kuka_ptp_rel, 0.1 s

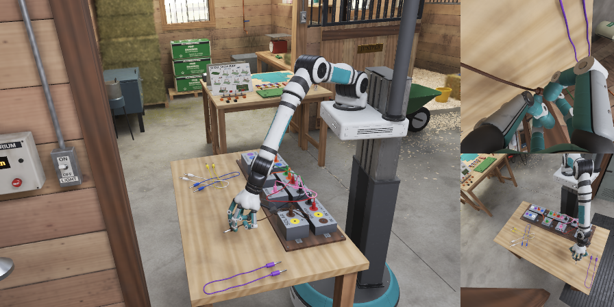R joints -43 63 79 -31 15 58, 610 465 98, 40 18 -90, 88 20 43, 29, tips 0 28 100, 26 -8 108, 15 13 148, -11 16 148, -25 -9 108. Torso joints 882. Base. Camera 627 1520 891, 0 -91 -42, -100 3 -5

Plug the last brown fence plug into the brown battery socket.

GRIP(13.3)
